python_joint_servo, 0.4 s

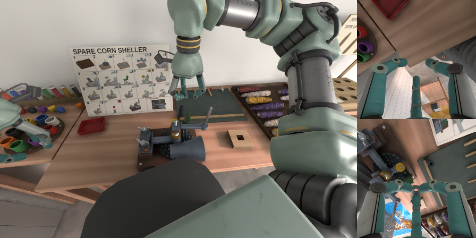R joints 118 41 -90 113 -106 122 -76, 409 -181 175, 1 0 -100, 30 -95 1, 18, tips 0 -18 132, 14 8 132, -15 8 132. L joints 123 55 -100 118 -106 118 -83, 395 267 148, 1 0 -100, -27 -96 -1, 45, tips 0 30 146, 27 -15 147, -26 -16 146. Torso joints 195. Base. Head -22 47. Camera 99 -29 430, 63 -26 -73, -37 -93 0
right.servo_j([2.060, 0.722, -1.570, 1.972, -1.851, 2.129, -1.324])
right.gripper.move(0.018)
right.move_thumb(0.000, -0.018, 0.132)
right.move_index(0.014, 0.008, 0.132)
right.move_middle(-0.015, 0.008, 0.132)
left.servo_j([2.152, 0.956, -1.752, 2.062, -1.849, 2.066, -1.444])
left.gripper.move(0.045)
left.move_thumb(0.000, 0.030, 0.146)
left.move_index(0.027, -0.015, 0.147)
left.move_middle(-0.026, -0.016, 0.146)
torso.move(0.195)
base.move(0.000, 0.000, 0.000)
head.move(-0.384, 0.821)

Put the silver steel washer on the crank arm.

right.servo_j([2.036, 0.616, -1.398, 2.166, -1.731, 2.107, -0.973])
right.gripper.move(0.003)
right.move_thumb(0.000, -0.015, 0.131)
right.move_index(0.009, 0.006, 0.130)
right.move_middle(-0.011, 0.006, 0.130)
left.move_thumb(0.000, 0.031, 0.146)
